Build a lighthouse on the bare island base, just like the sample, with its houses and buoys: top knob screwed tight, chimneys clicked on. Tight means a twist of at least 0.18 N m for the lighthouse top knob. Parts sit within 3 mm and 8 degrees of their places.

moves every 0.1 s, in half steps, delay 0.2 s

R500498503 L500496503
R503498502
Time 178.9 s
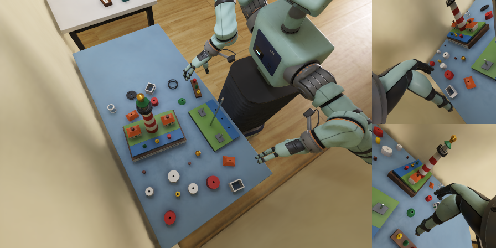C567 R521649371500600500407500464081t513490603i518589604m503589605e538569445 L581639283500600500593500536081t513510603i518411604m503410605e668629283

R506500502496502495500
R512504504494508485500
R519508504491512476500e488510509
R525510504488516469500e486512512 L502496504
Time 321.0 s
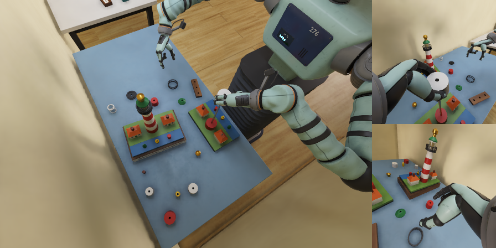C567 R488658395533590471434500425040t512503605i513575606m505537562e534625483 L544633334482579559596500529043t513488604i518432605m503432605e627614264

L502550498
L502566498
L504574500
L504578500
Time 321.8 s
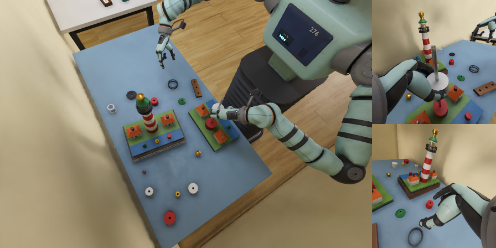C567 R488658395533590471434500425040t512503605i513575606m505537562e534625483 L543663333482579559596500529043t513488604i518433605m503432605e635633271

L504576498
L504574500
L502560500
L502544500
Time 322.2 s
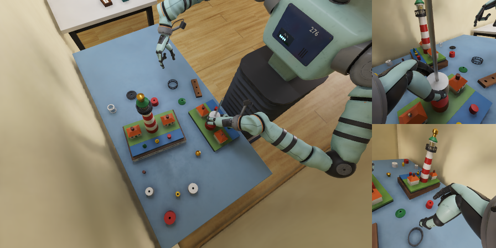C567 R488658395533590471434500425040t512503605i513575606m505537562e534625483 L544679333482579559596500529043t513488604i518433605m503432605e637640275

L504530498
L502518500
L502508500
hold
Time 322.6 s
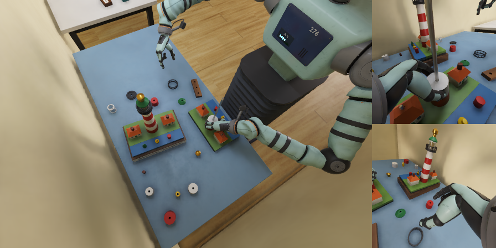C567 R488658395533590471434500425040t512503605i513575606m505537562e534625483 L544688333482579559596500529043t513488604i518433605m503432605e639644279

hold
R502476496504504504500 Lt501478496i499515498m501508499
R502450492508508506500 L502498500t500492500i499505500m500503500
R501426488510512510500 Lt500501500i500499500m500499500
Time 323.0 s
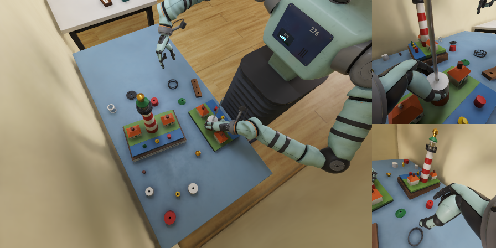C567 R488657395532590471434500425040t512503605i513575606m505537562e534625483 L543689333482579559596500529043t513488604i518433605m504432605e639645279

R501408486513514513500 Lt500501500i500499500
R503400486515516513500e468434493 Lt500501500i500498500m500498500
R503398484513516513500e467436482 Lt500502500i500498500m500498500
R501396484515516513500e465432474 Lt500506500i500495500m500494500
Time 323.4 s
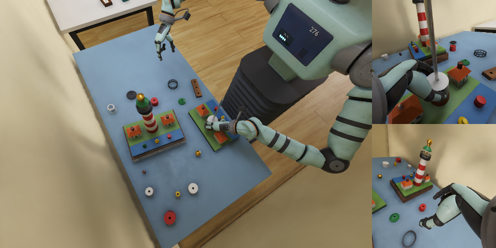C567 R487640392522595477427500432040t512503605i513575606m505537562e529614484 L543689333482579559596500529048t513490604i518431605m504430605e639645279

R501398484515516513500e465432466 L502494496t500511500i500490500m500490500
R503408484514516511500e470440465 L507486484t500509500
R503420488512514509500e474454465 L511478470i499496500m500496500
R502438490510508506500e481464473 L514466459498500500500
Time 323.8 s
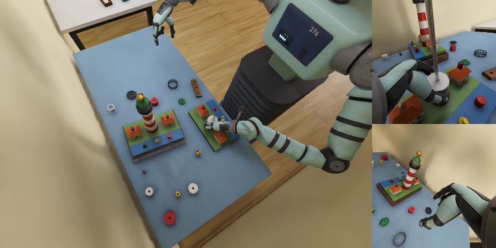C567 R487619389510598486419500442040t512503605i513575606m505537562e522599479 L544688333482579559596500529063t513498605i518423606m504422606e639645279

R502460494508506504500e487476479 L516454449496498500500
R502478498 L517436445492496498500t500495501i500503501m500501500
L517422443486494495500t500498500i500501500
L517416443484492493500t500496500i500502500e508422458
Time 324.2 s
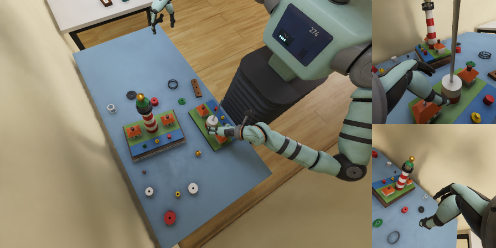C567 R486608388505600492415500448040t512503605i513575606m505537562e518590473 L547680323482580557595500530068t513501605i517421605m504420606e642637272

L515414443484492493500t500501500i500499500m500501500
L515414443482492493500t500498500i500501500m500502500
L515414443482492493500t500501500i500500499
L515412441484492493500t500497500i500501500m500501500
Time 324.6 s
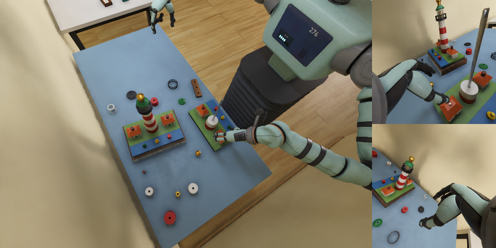C567 R486607388505600492415500448040t512503605i513575606m505537562e517590472 L550663309482587546593500536064t513498605i518422606m504421606e645621264

L517412441484494493500t500501500
L517414443484494493500
L515414443484492491500i500499500
L515414443482492491500t500496500i500502500m500501500
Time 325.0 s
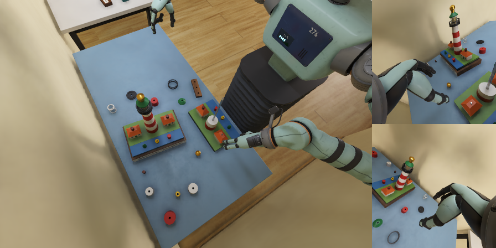C567 R486607388505600492415500448040t512503605i513575606m505537562e517590472 L554642294485594532591500542063t513498605i518423606m504423606e650599259

L515416443482492491500t500500499i500500499
L515416443484492491500t500497500i500502500m500502500
L515416443486492491500t500492500i500505500m500504499
L514422447486492493500t500501500i500501500m500501500
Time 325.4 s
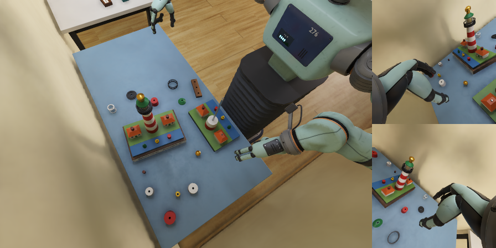C567 R486607388505600492415500448040t512503605i513575606m505537562e517590472 L557626282489597521588500547060t513496605i518424605m504423606e652588259

L512432454486494493500i500499500
L510448466490496494500
L507466478494496496500
L505482488
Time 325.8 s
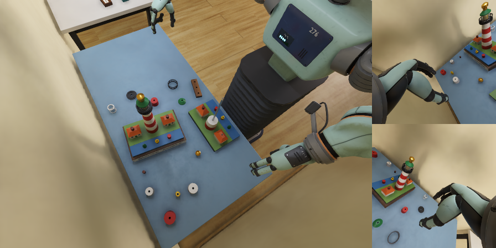C567 R486607388505600492415500448040t512503605i513575606m505537562e517590472 L559610271494599511586500551059t513496605i518425605m504425605e654579260

hold
L502498502498500500500
hold
hold
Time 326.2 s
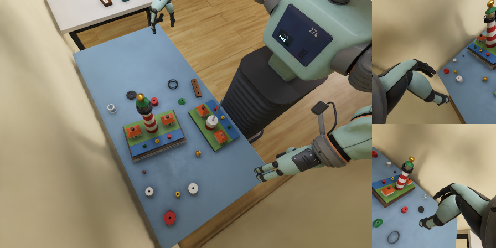C567 R486607388505600492415500448040t512503605i513575606m505537562e517590472 L560607268495599509585500553060t513497605i518425606m504425606e654578260

hold
hold
R502496502
L502498502
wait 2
L502496502
R502496502
hold
Re496506496 Le496506500
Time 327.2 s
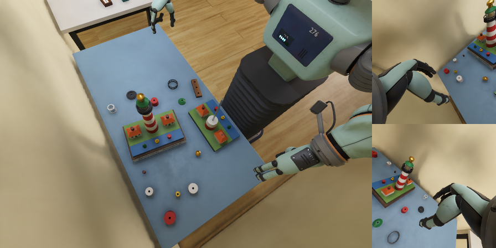C567 R486607388505600492415500448040t513503605i513575606m505537562e517590472 L560608269495600508585500553060t513497605i518425606m504425606e654578260

L502496500
Re494510496 Le494514498
Re494510496 L502492502e494516498
R502496502e492516494 Le492520498
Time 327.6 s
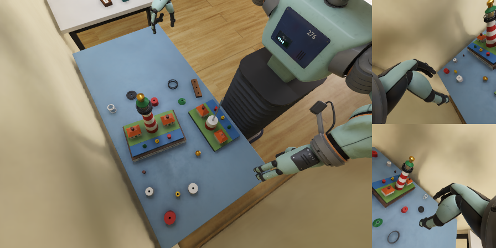C567 R486607388505600492415500448040t512503605i513575606m505537562e517591472 L560607269495600508585500553060t513497605i518425606m504425606e654579260

Re492514494 Le492520498
Re492514492 Le492522498
Re490518492 Le490524498
R504494500e490518490 Le488528495
